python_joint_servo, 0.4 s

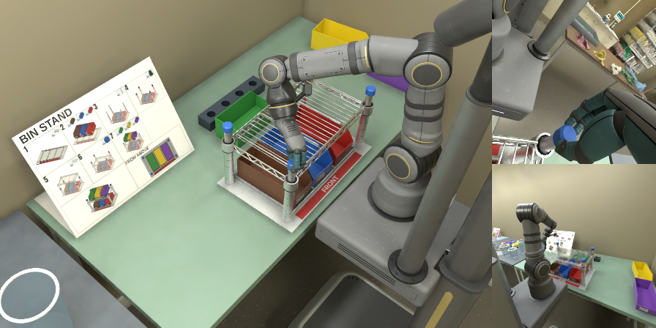R joints 8 -1 33 114 30 90 -131, 260 185 233, 0 0 -100, -87 50 0, 19, tips 13 23 104, 18 55 105, 3 54 105. Torso joints 580. Base. Camera -201 884 1146, 44 -51 -74, -75 -66 1
arm.servo_j([0.137, -0.014, 0.577, 1.990, 0.525, 1.571, -2.292])
arm.gripper.move(0.019)
arm.move_thumb(0.013, 0.023, 0.104)
arm.move_index(0.018, 0.055, 0.105)
arm.move_middle(0.003, 0.054, 0.105)
torso.move(0.580)
base.move(0.000, 0.000, 0.000)

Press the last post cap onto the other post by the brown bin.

arm.servo_j([0.137, -0.013, 0.577, 1.999, 0.525, 1.562, -2.297])
arm.gripper.move(0.004)
arm.move_thumb(0.015, 0.045, 0.096)
arm.move_index(0.018, 0.041, 0.100)
arm.move_middle(0.003, 0.047, 0.102)
